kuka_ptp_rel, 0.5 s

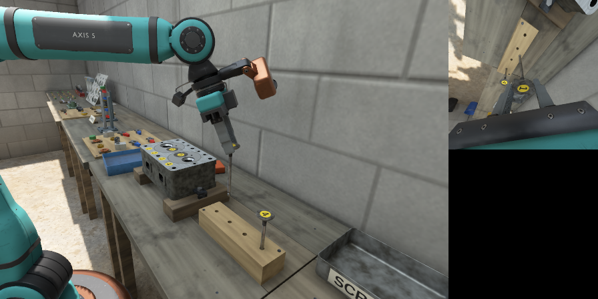R joints 36 -15 106 -6 68 16, 468 -325 1052, 23 -29 -93, 77 64 -1, 41. Camera 114 -705 1233, 62 70 -35, 76 -66 3

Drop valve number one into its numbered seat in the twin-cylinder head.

PTP_REL {A1 -12.90, A2 -4.23, A3 -0.03, A4 -0.69, A5 4.77, A6 1.70}
GRIP(31.6)
